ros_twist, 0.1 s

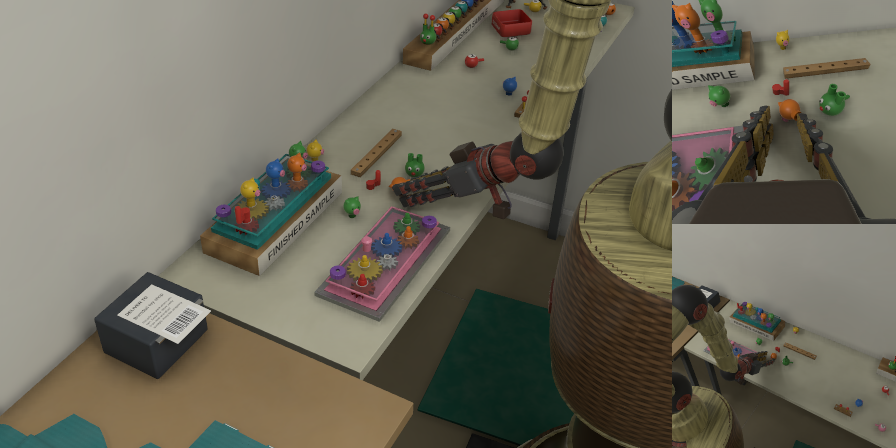R 479 -144 30, 76 -29 -58, -36 -93 0, 36. Base. Camera 247 1080 931, 23 -75 -62, -96 -28 -2

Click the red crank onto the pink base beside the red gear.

twist: {linear: {x: 0.004, y: -0.002, z: 0.007}, angular: {x: 0.10, y: 0.25, z: 0.00}}
gripper: {position: 0.037}
cmd_vel: {linear: {x: 0.000, y: 0.000}, angular: {z: 0.00}}
